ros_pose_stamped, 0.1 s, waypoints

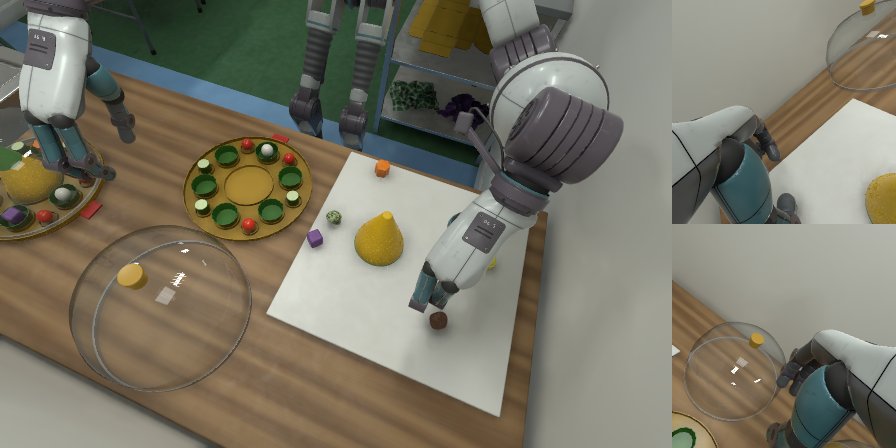R 839 -54 237, 0 0 -100, 100 9 0, 48, tips 21 24 153, 34 92 155, 9 92 154. L 815 448 134, -1 -1 -100, -97 25 1, 29, tips 24 -24 133, 24 -93 135, 8 -54 93. Base. Camera 1049 360 624, -47 -15 -87, -35 94 3
right_pose: {position: {x: 0.8395, y: -0.0541, z: 0.2369}, orientation: {x: 0.675, y: 0.737, z: 0.001, w: 0.002}}
right_gripper: {position: 0.0480}
right_thumb: {thumb_x: 0.0214, thumb_y: 0.0239, thumb_z: 0.1532}
right_index: {index_x: 0.0337, index_y: 0.0925, index_z: 0.1546}
right_middle: {middle_x: 0.0087, middle_y: 0.0923, middle_z: 0.1545}
left_pose: {position: {x: 0.8152, y: 0.4483, z: 0.1338}, orientation: {x: 0.610, y: -0.792, z: 0.000, w: 0.007}}
left_gripper: {position: 0.0294}
left_thumb: {thumb_x: 0.0239, thumb_y: -0.0237, thumb_z: 0.1334}
left_index: {index_x: 0.0244, index_y: -0.0927, index_z: 0.1349}
left_middle: {middle_x: 0.0084, middle_y: -0.0545, middle_z: 0.0925}
base: {forward: 0.0000, left: 0.0000, turn_left: 0.000}

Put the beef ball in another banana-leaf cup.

right_pose: {position: {x: 0.8394, y: -0.0549, z: 0.2371}, orientation: {x: 0.679, y: 0.734, z: -0.002, w: 0.001}}
right_gripper: {position: 0.0482}
right_thumb: {thumb_x: 0.0215, thumb_y: 0.0235, thumb_z: 0.1533}
right_index: {index_x: 0.0337, index_y: 0.0920, index_z: 0.1539}
right_middle: {middle_x: 0.0087, middle_y: 0.0922, middle_z: 0.1545}
left_pose: {position: {x: 0.8337, y: 0.4824, z: 0.0949}, orientation: {x: 0.624, y: -0.781, z: 0.001, w: 0.001}}
left_gripper: {position: 0.0302}
left_thumb: {thumb_x: 0.0239, thumb_y: -0.0235, thumb_z: 0.1338}
left_index: {index_x: 0.0242, index_y: -0.0925, index_z: 0.1348}
left_middle: {middle_x: 0.0084, middle_y: -0.0538, middle_z: 0.0922}
base: {forward: 0.0000, left: -0.0002, turn_left: 0.000}
